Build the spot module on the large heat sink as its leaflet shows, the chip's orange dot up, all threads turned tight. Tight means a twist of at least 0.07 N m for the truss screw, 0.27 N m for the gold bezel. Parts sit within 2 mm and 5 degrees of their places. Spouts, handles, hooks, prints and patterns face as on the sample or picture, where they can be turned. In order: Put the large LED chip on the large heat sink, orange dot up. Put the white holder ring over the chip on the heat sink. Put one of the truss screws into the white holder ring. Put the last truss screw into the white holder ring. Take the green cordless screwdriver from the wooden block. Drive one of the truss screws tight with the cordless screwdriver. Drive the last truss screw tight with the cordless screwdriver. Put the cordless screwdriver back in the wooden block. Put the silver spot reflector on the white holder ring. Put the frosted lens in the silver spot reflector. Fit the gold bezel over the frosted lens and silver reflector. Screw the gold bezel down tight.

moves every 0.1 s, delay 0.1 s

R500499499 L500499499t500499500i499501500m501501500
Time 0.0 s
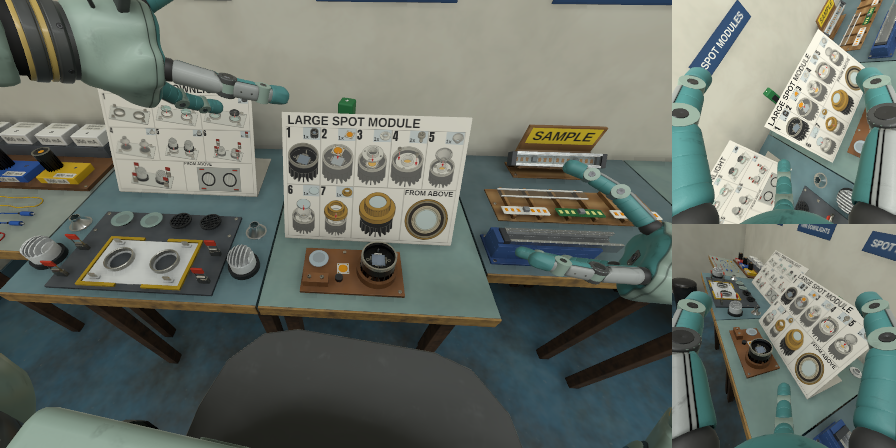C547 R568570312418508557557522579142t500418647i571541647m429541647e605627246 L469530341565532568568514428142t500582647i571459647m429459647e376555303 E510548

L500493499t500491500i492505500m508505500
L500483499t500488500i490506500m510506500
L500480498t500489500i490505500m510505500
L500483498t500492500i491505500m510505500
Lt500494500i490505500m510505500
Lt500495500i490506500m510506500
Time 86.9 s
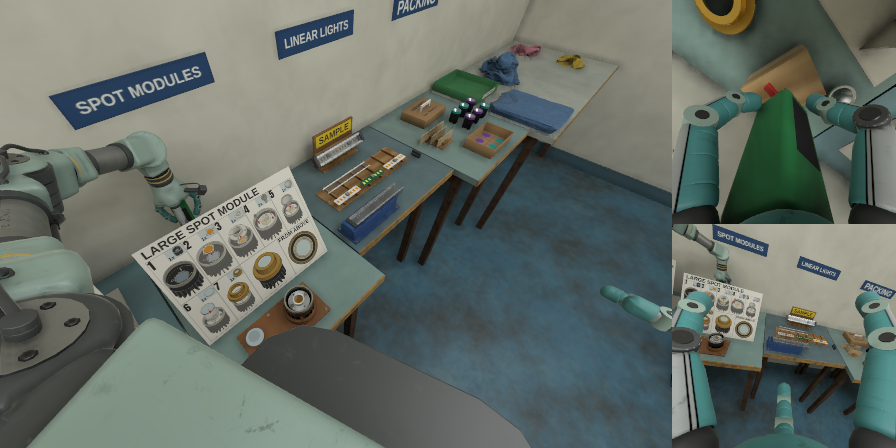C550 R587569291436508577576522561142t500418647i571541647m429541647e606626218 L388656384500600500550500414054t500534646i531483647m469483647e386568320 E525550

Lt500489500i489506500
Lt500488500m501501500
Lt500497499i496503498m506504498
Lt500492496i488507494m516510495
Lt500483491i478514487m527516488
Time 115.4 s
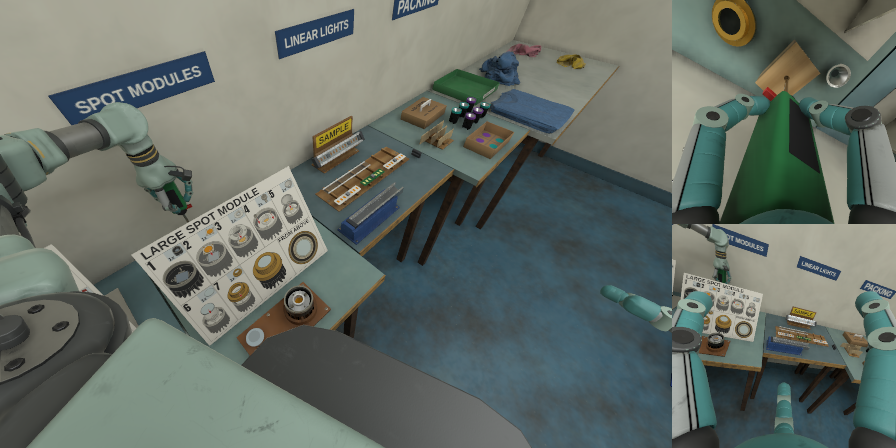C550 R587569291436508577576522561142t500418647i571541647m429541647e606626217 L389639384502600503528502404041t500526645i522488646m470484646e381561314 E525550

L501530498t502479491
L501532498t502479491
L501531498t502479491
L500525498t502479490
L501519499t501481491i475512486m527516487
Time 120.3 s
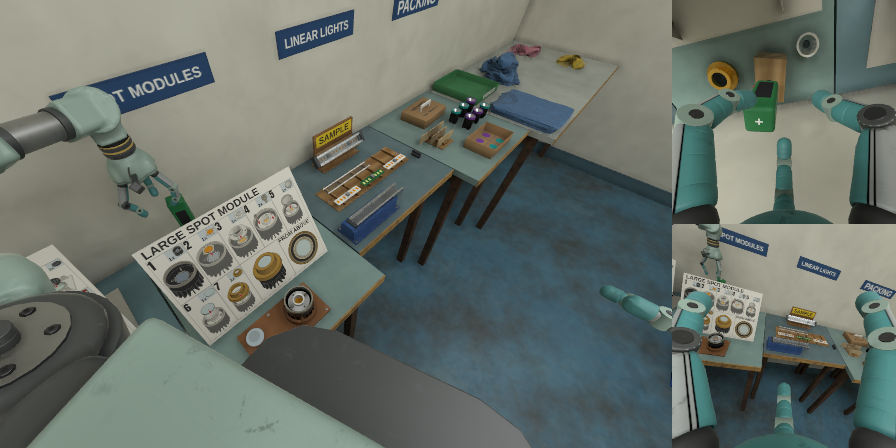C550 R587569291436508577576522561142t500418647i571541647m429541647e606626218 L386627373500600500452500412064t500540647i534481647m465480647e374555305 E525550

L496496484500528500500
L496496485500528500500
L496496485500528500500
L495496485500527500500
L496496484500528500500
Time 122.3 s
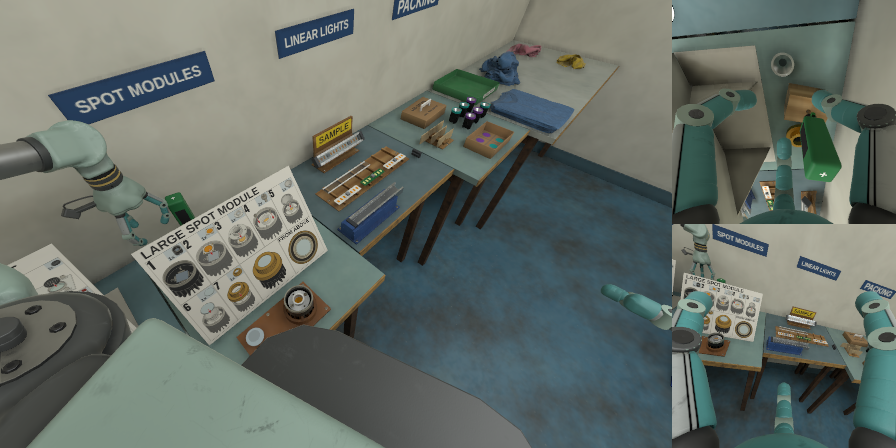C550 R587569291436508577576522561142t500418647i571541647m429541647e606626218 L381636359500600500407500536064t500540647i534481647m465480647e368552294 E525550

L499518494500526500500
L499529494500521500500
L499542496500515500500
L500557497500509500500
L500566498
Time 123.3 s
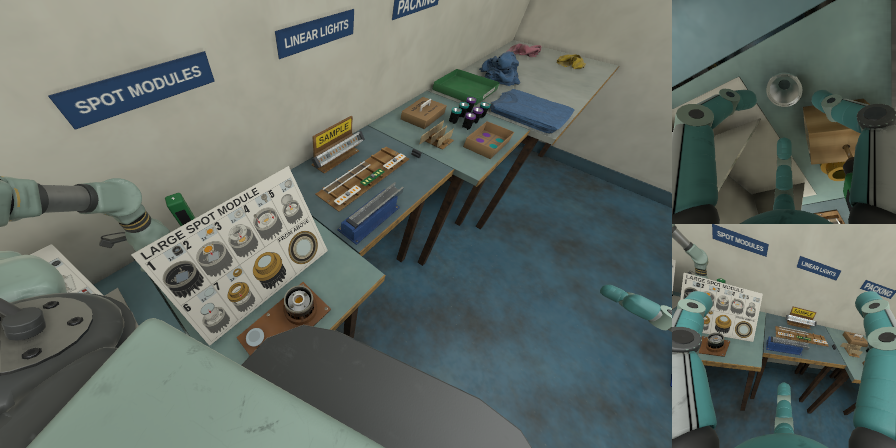C550 R587569291436508577576522561142t500418647i571541647m429541647e606626218 L381668357500600500423500564064t500540647i534481647m465480647e374561305 E525550

hold
hold
hold
L500505499
L500513499
L500523499
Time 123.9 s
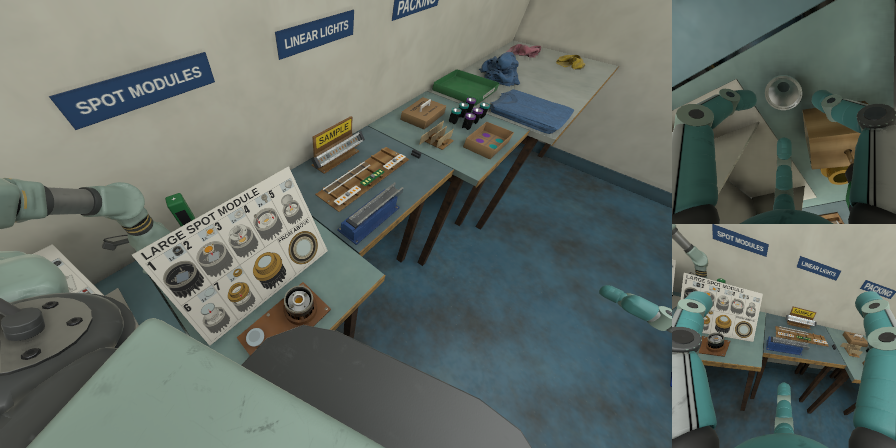C550 R587570291436508577576522561142t500418647i571541647m429541647e606626218 L380670357500600500423500564064t500540647i534481647m465480647e375562306 E525550

L500528499
L501529499
L501525499
L500519498
L500513498
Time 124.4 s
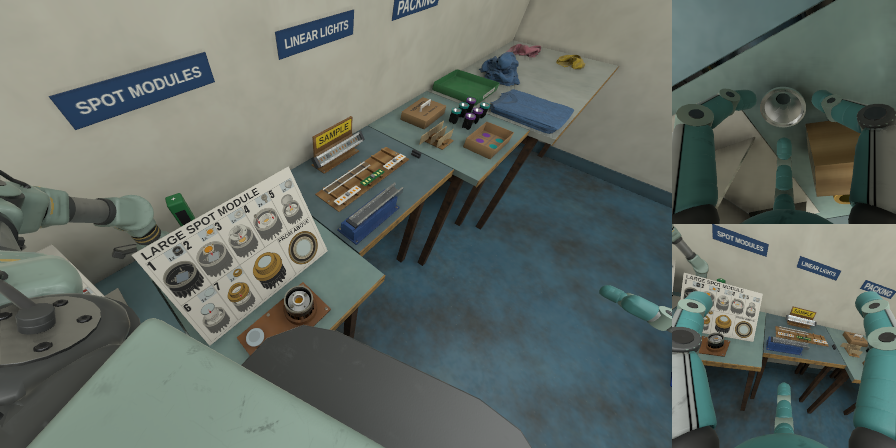C550 R587570291436508577576522561142t500418647i571541647m429541647e606626217 L380680357500600500423500564064t500540647i534481647m465480647e379567310 E525550

hold
hold
L501500499
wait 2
Lt500491500i493504500m507504500
Lt500488500i490505500m511506500
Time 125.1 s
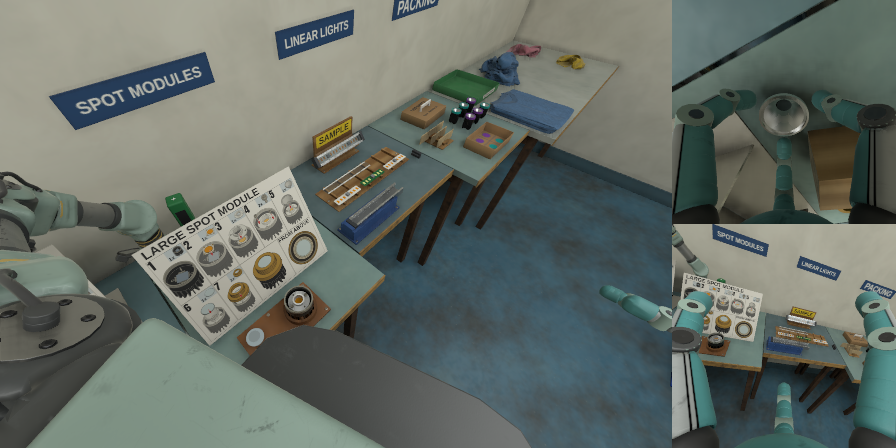C550 R587569291436508577576522561142t500418647i571541647m429541647e606626218 L380683357500600500423500564064t500540647i534481647m465480647e380570312 E525550

Lt500498500i498501500m502501500
Lt500495498i493504498m507504498
Lt500495498
Li493504498m507504498
hold
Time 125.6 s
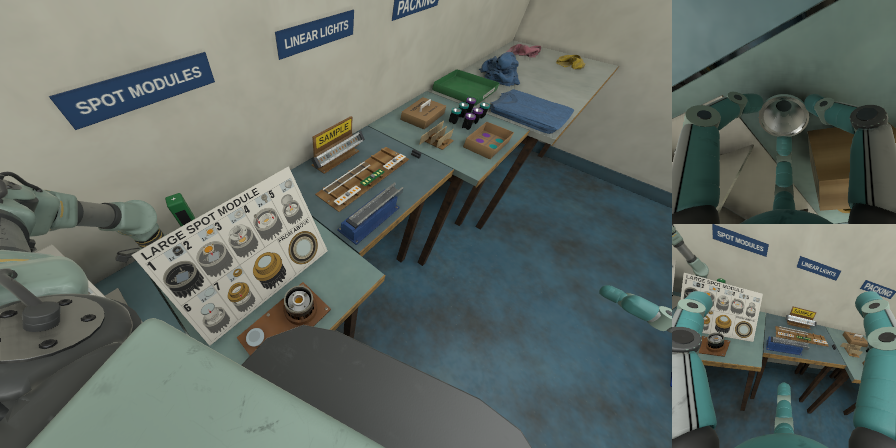C550 R587569291436508577576522561142t500418647i571541647m429541647e606626218 L380683357500600500423500564048t500531646i528484646m472484646e380570312 E525550

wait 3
L500494499
L500488499
L500475499
L501462499
L501446498
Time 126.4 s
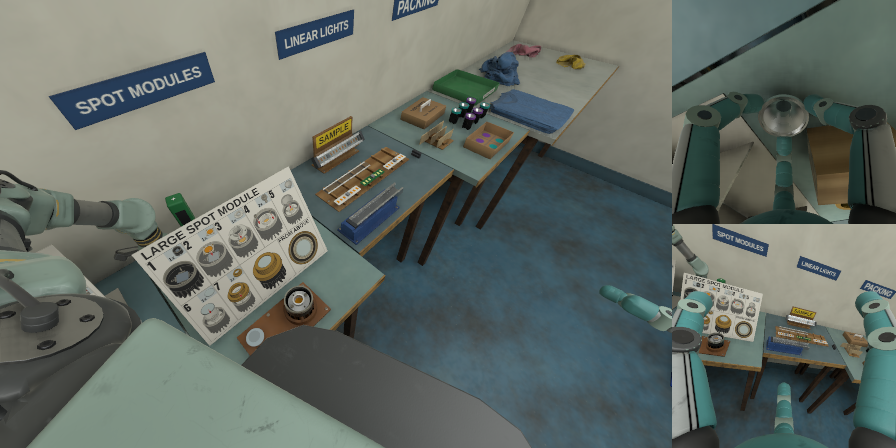C550 R587569291436508577576522561142t500418647i571541647m429541647e606626217 L380681357500600500423500564047t500531646i527484646m472484646e379568311 E525550

L501434499
L500425498
L500420499
L500418498500499500500e482478467
L501417498500498500500e484483468
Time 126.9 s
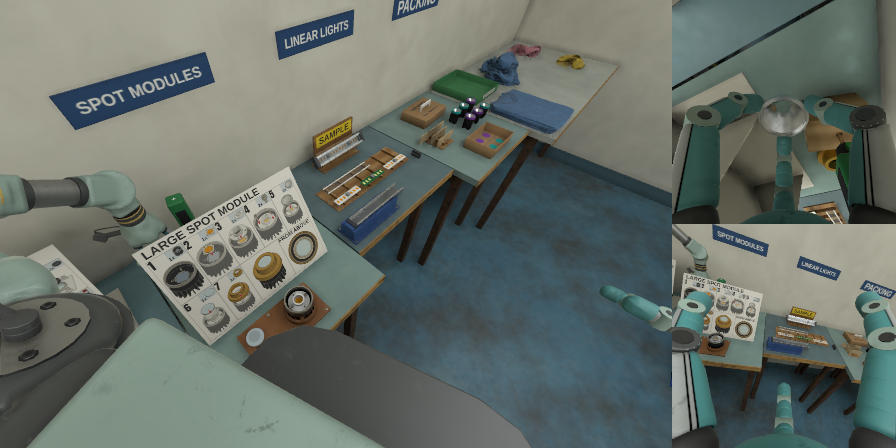C550 R587569291436508577576522561142t500418647i571541647m429541647e606626218 L380658357500600500423500564047t500531646i527484646m472484646e371557301 E525550

L504419497501495500500e486487471
L507422496502490500500e489491474
L511425495503484501500
L514430494504479501500
L520437492505475501500
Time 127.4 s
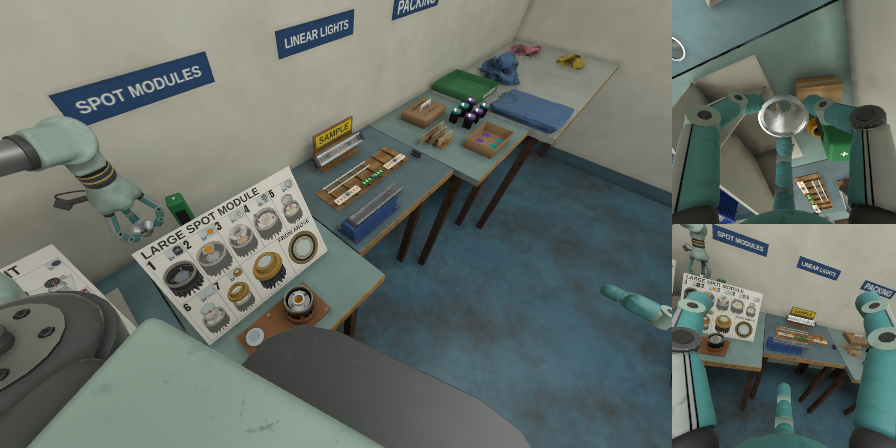C550 R587569291436508577576522561142t500418647i571541647m429541647e606626218 L382628357500600502418499557047t500531646i527484646m472484646e366551289 E525550

L527446490506473500500
L539460487506472500500
L549474483506472500500
L559485481506473499500
L563492480506473499500
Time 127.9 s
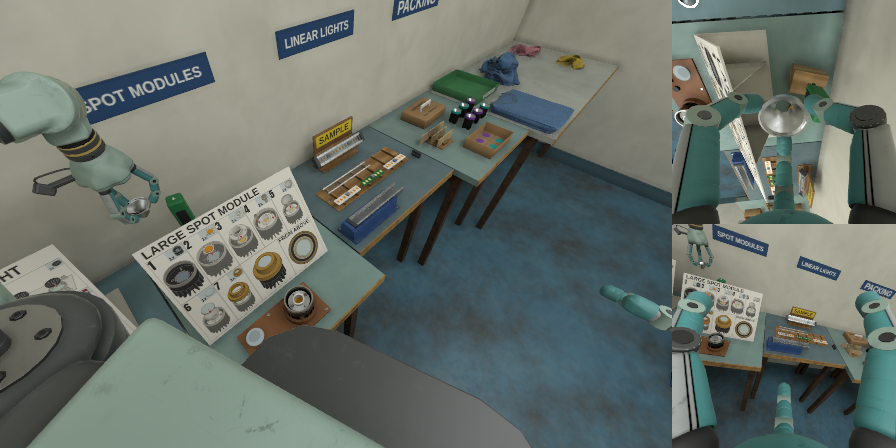C550 R587569291436508577576522561142t500418647i571541647m429541647e606626218 L393610354497600509404495527047t500531646i527484646m472484646e365548285 E525550

L566495479507473498500
L566498479507472497500
L564504479506472496500i494502499m506502499
L561512480504472495500
L557524481501472495500
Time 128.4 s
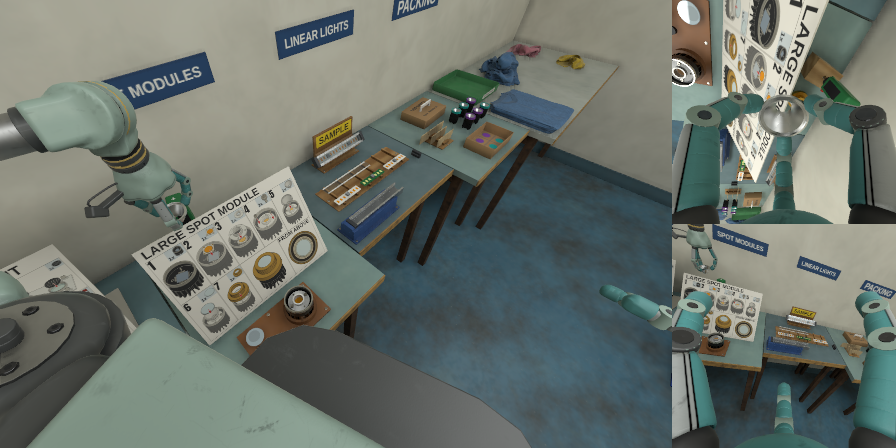C550 R587569291436508577576522561142t500418647i571541647m429541647e606626218 L416608347494599516400496492047t500531646i527484646m472484646e367548291 E525550

L553534483499472494500
L551541484497472494500
L549545485496472494500e528526545
L549545485496472495500
L549546485496472495500
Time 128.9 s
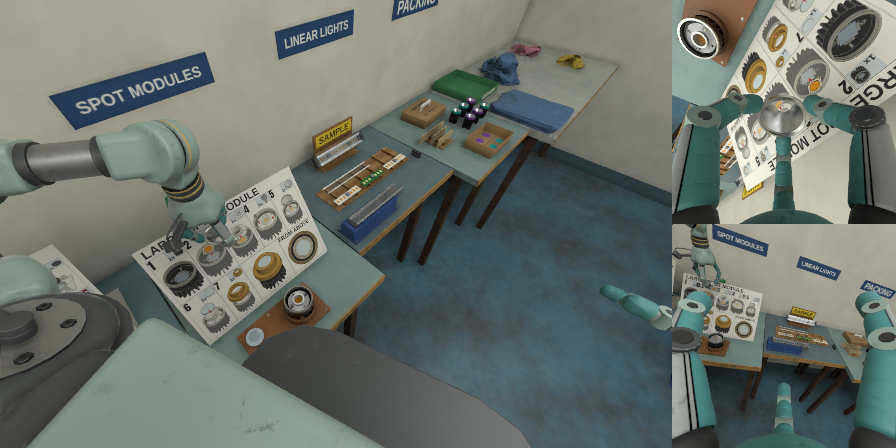C550 R587569291436508577576522561142t500418647i571541647m429541647e606626218 L436620341495599514409501458047t500531646i527484647m472483647e374556306 E525550

L548545485496472496500
L548546484496472496500
L548546484496472496500
L548547484496472496500i494503498m506504498
L548546485496472496500
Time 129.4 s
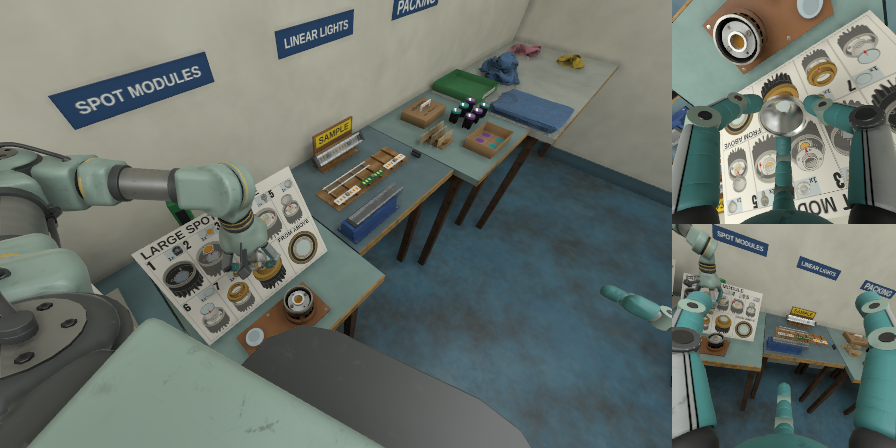C550 R587569291436508577576522561142t500418647i571541647m429541647e606626218 L454638336497600507430503429047t500531646i527484647m472483647e388567322 E525550

L547545485496473497500
L542540486496476498500
L535533488497480498500
L523521492498486499500
L512511495
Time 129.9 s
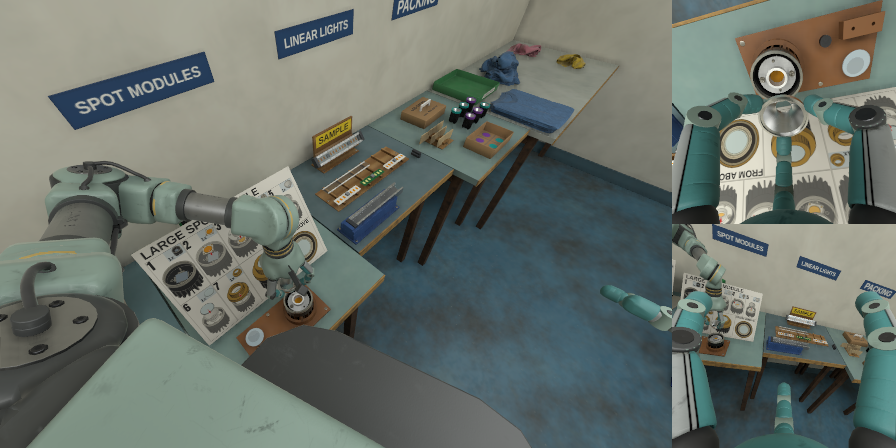C550 R587569291436508577576522561142t500418647i571541647m429541647e606626218 L471654331499600501457500410047t500531646i527484646m472484646e403581330 E525550

hold
hold
hold
L500499499
L500500499
L500505499
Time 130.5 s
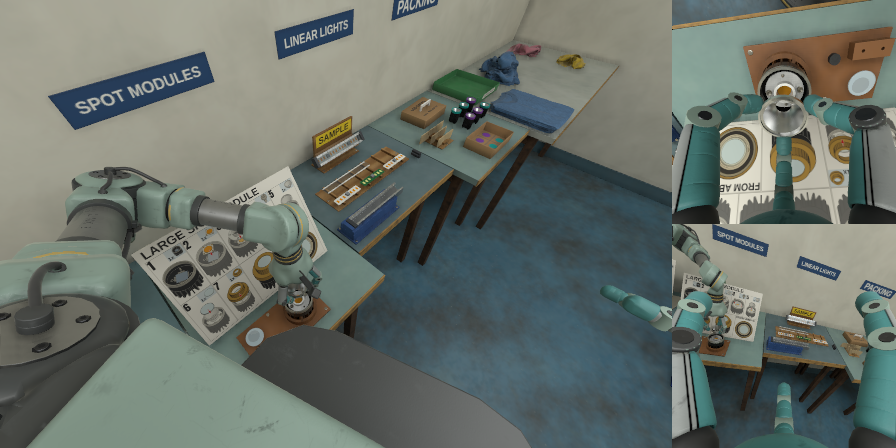C550 R587569291436508577576522561142t500418647i571541647m429541647e606626218 L474657330499600500464500407047t500531646i527484646m472484646e406584331 E525550

L499510499
L499516499
L499519499
L499518499
L499515499
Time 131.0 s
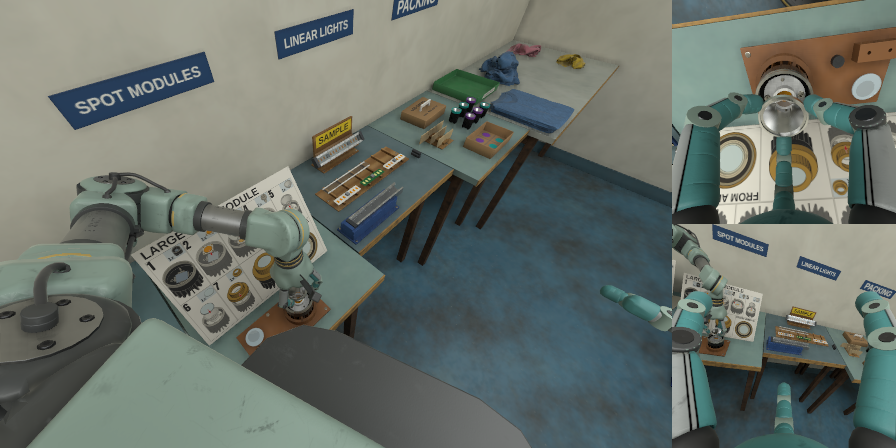C550 R587569291436508577576522561142t500418647i571541647m429541647e606626218 L474662330499600500464500407047t500531646i527484646m472484646e406586330 E525550

L499510499
L499507499
hold
hold
hold
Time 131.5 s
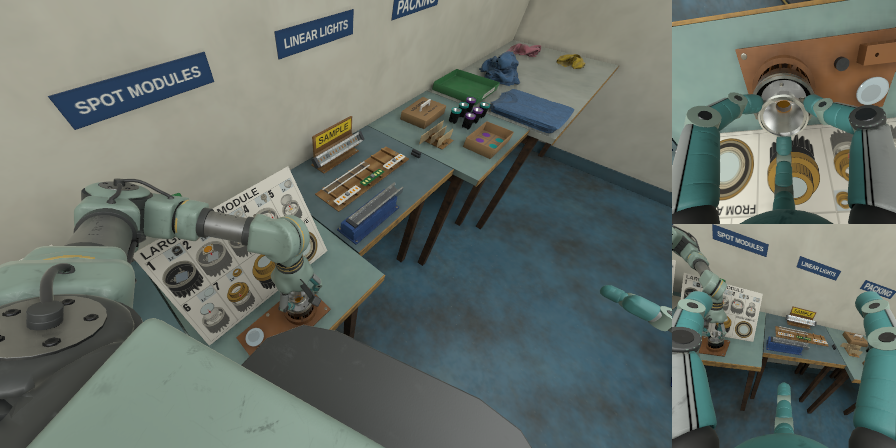C550 R587569291436508577576522561142t500418647i571541647m429541647e606626218 L474666330499600500464500407047t500531646i527484646m472484646e406588329 E525550

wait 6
L499500500
Lt500498500i495503499m505502499
L499501500t500499500i498501500m502501500
Lt500501500i501500500m499500500
Lt500502500i502499500m498499500
L500499499t500503500i503498500m497498500
